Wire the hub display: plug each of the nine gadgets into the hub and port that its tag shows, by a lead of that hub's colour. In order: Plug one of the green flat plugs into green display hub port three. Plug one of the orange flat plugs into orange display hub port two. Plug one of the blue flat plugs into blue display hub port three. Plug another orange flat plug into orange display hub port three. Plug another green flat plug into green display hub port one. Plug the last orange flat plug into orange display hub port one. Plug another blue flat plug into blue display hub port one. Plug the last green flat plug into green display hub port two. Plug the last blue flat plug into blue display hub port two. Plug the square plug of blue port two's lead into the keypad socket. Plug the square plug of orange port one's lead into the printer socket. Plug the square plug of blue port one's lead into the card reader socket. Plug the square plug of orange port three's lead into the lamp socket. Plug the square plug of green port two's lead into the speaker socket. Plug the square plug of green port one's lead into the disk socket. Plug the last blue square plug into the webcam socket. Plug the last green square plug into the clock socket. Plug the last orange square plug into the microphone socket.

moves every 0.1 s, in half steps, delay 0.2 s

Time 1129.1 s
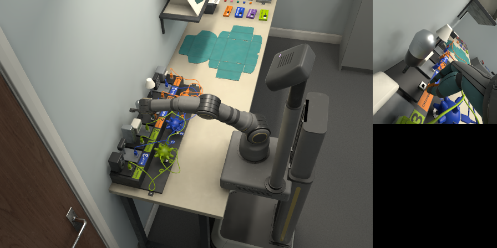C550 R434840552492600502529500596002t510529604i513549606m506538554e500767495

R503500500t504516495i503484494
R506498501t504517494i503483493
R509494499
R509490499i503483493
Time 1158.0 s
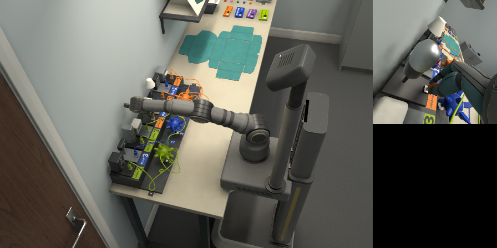C550 R431840554492600504555501584001t507529605i514547606m505538553e493777499

R497512502501500502500t507521493i503480492
R495512504501502502500t507523492i503478491
R495514504502504503500
R495514504504506505500
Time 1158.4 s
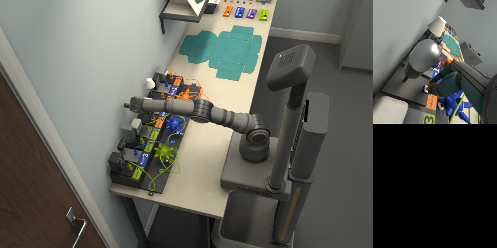C550 R431840554492600504555501584001t507530605i514547606m505538553e493777499

R495516504504508505500t508523492i503478490
R496516505504508505500
R498518504502504503500
R498518501501498502500
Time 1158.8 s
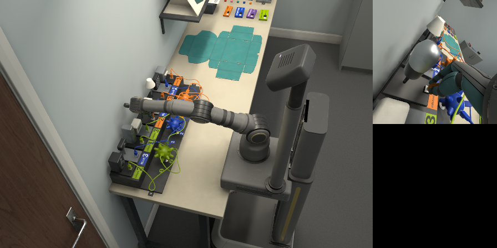C550 R430840554491599505557501582000t506530605i514547607m505538553e492777499

R498518501501500502500
R497520502501502502500
hold
R497520502500502500500
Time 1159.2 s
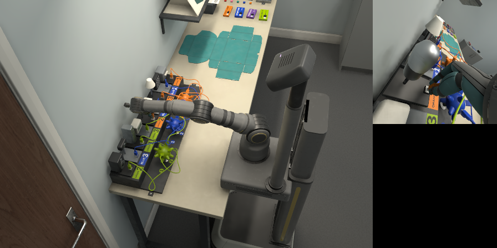C550 R430840554489599506558501582000t505530605i513546606m505538552e493777498

hold
R497520502
hold
hold
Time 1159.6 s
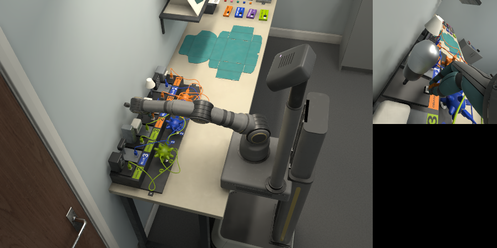C550 R430841554489599507559501581000t505530605i513546606m505538552e492777499

hold
R497520502500496500500t510526490i505476489
R497520502501492502500t510527489i505476488
R495520504501488502500
R495520504501488502500i505475488
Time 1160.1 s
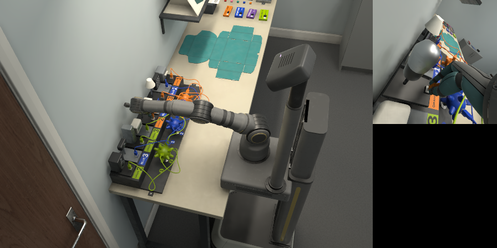C550 R430841554489599506559501581000t505530605i513546606m505538552e492777499

R495520504501496502500
R494522502502506503500
R496522501504514502500
R497522500504518502500
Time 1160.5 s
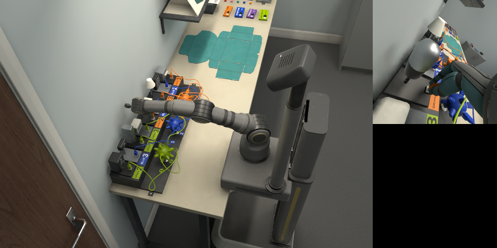C550 R430841554488599506554501584000t505530605i513547606m505538552e493776498

R500524500501510502500
R500524503500500500500
R501524504499490498500
R498524504499484498500
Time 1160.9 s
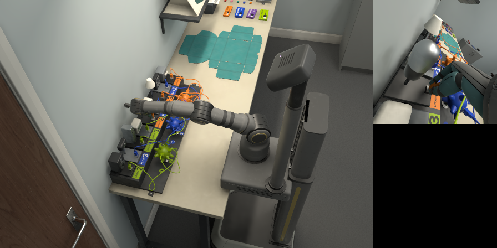C550 R430841554487599509560501580000t504530604i514546606m505538552e492777498

R495524504499492498500
R495526504500504500500
R497526502500510500500
R497526502500512500500
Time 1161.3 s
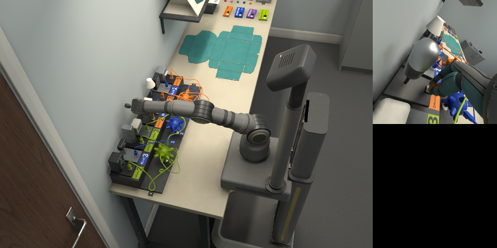C550 R430841554487599507556501583000t505530604i514546606m505538552e493776498

hold
hold
hold
hold
